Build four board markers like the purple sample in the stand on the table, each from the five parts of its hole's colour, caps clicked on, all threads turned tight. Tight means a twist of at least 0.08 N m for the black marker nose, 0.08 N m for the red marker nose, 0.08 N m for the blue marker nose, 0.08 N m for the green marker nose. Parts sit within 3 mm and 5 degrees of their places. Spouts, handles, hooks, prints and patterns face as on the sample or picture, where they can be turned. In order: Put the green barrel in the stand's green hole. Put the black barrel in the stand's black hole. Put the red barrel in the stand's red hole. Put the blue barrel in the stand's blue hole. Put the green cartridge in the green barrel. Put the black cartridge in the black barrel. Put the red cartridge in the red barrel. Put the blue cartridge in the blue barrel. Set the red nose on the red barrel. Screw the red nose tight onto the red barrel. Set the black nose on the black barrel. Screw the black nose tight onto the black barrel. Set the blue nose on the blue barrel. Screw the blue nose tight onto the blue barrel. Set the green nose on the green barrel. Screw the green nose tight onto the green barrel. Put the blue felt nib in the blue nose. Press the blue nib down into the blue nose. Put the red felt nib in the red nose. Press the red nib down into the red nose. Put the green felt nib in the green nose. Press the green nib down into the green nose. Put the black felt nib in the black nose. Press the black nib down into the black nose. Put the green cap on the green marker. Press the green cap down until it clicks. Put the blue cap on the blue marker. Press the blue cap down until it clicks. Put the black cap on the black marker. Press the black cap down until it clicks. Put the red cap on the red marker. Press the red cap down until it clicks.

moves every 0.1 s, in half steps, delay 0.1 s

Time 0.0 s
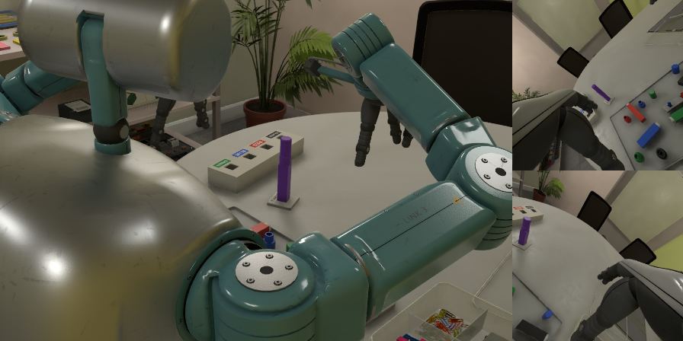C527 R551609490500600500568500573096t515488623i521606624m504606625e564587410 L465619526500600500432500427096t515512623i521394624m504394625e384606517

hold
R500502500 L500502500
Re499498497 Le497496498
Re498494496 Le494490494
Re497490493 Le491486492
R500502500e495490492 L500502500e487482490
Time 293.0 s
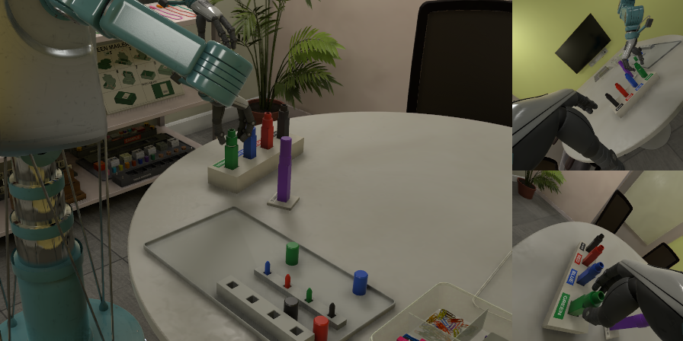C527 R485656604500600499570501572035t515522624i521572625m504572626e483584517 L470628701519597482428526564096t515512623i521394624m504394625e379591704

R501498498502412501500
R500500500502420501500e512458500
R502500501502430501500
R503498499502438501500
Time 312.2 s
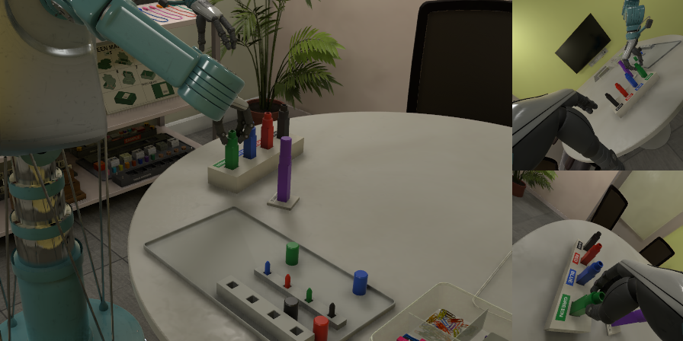C527 R485656605500600500586500551020t513529624i521563625m504565625e480595520 L470628701519597482428526564096t515512623i521394624m504394625e379590704

hold
hold
Re484522495
R502500501e472540492
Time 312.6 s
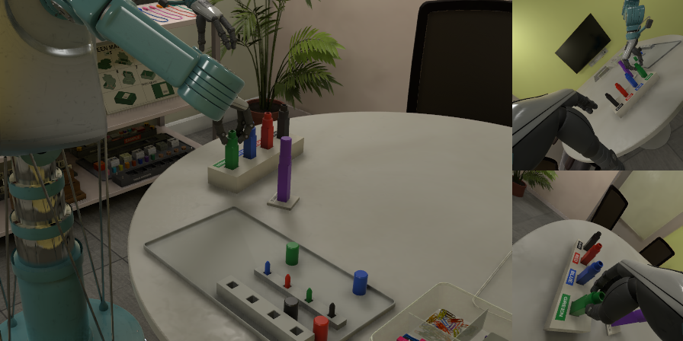C527 R485656605500600500586500551020t514529624i521564625m504564625e479597520 L470628701519597482428526564096t515512623i521394624m504394625e379591704

Re465546493
Re462546493
Re458546496
Re454548498
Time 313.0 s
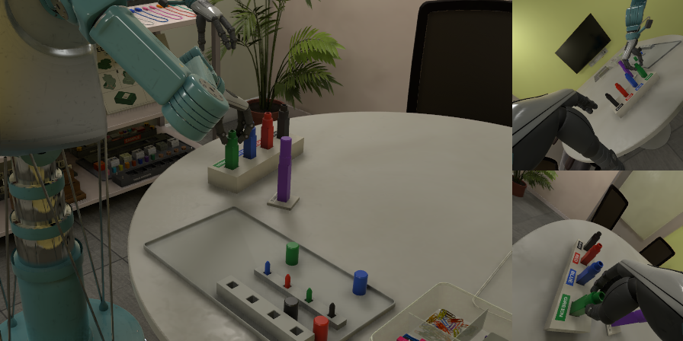C527 R485656605499600500586501551020t514529624i521563625m504564625e471607518 L470628701519597482428526564096t515512623i521394624m504394625e379590704

Re452550501
Re447550505
Re443550509
R501500498e452540510
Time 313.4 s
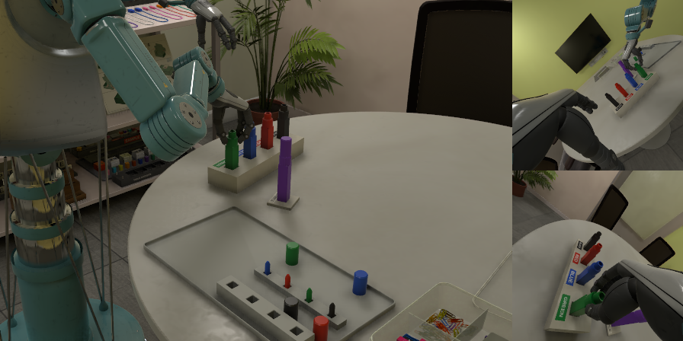C527 R485656605499600500586501551020t514529624i521563625m504564625e460617519 L470628701519597482428526564096t515512623i521394624m504394625e379590704

Rt506519494
hold
hold
Rt504513497i499493498m501495498
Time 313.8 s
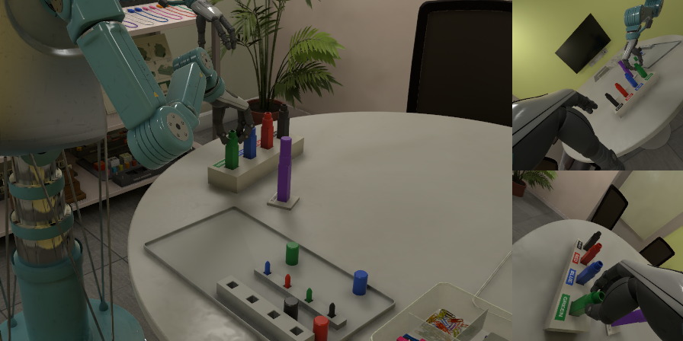C527 R486656604500600500586500551020t515529624i522564625m504564625e457620519 L470628701519597482428526564096t515512623i521394624m504394625e379591704

R500502500t501503500i500498500m500499500
Rt500499500i500501500m500501500
R500498500t500499500i500502500m500502500
R500484500t500499500i500502500m500502500
R500468496500504500500t500498500i500502500m500503500
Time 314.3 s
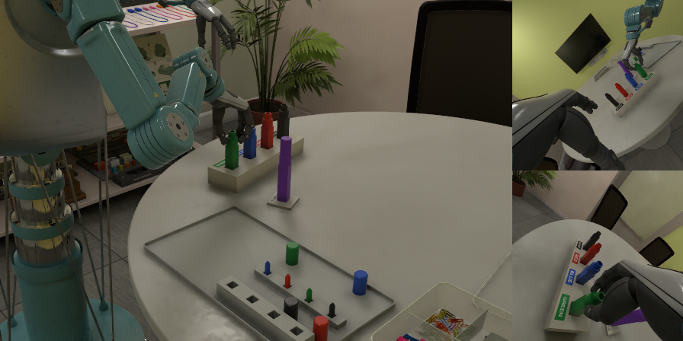C527 R486655604500600500586500551025t514527624i522566625m504566625e457619520 L470628701519597482428526564096t515512623i521394624m504394625e379591704

R506458475500512500500t501494500i500506500m500506500
R512458449500524500500
R518470417500540500500
R522486391500554500500i499502500
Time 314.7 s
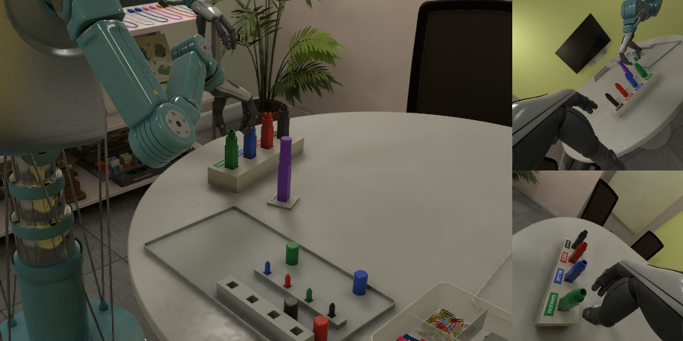C527 R488647594500600500594500535036t515521624i522572625m504572625e457616514 L470628701519597482428526564096t515512623i521394624m504394625e379591704

R525496382498562499500
R526502380498566499500
R526506380498564499500
R526510377498562499500
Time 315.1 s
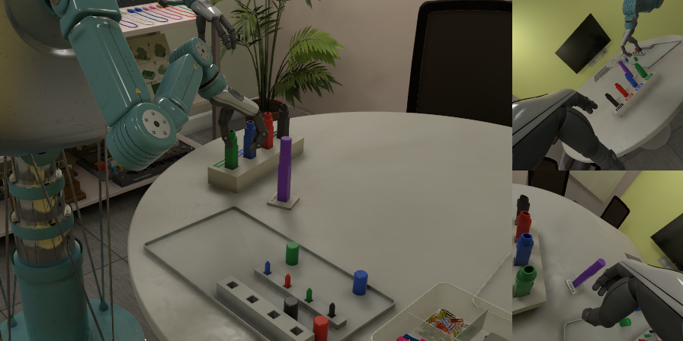C527 R493647569500600501599500489037t515521624i521573625m504572625e448611501 L470628701519597482428526564096t515512623i521394624m504394625e379591704

R527512376497558501500e454476453
R528516377499552502500e451476458
R527520378500544500500e445482464
R526526377498538499500e441488471
